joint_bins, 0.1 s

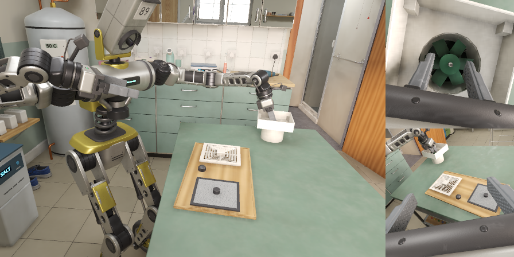R joints 60 94 -34 129 -33 46 -38, 350 -183 1163, 38 87 -31, 92 -40 0, 110. L joints 53 71 -42 88 -117 82 35, 509 499 923, 39 18 -91, 42 -91 0, 47. Torso joints 357. Base. Camera 897 -596 1334, -57 73 -39, 78 63 4

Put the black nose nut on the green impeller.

128 128 128 128 128 128 128 255 138 123 130 130 128 144 136 108 128 128 128 128
